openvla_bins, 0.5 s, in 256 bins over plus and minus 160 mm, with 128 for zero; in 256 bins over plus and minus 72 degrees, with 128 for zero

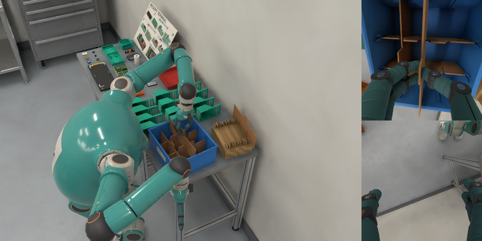R -5 317 1333, -1 71 70, -8 -70 71, 126, tips 0 -75 146, 12 74 147, -12 74 147. L 10 50 1742, -9 75 66, 87 -27 42, 0, tips 0 5 144, 12 -8 145, -12 -8 146. Base. Camera 2201, 0 -72 -70

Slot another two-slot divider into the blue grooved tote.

128 128 128 128 128 128 255 128 128 128 128 128 128 128 128 128 128 160 159 128 128 128 1 128 128 128 128 128 128 128 128 128 128 128 128
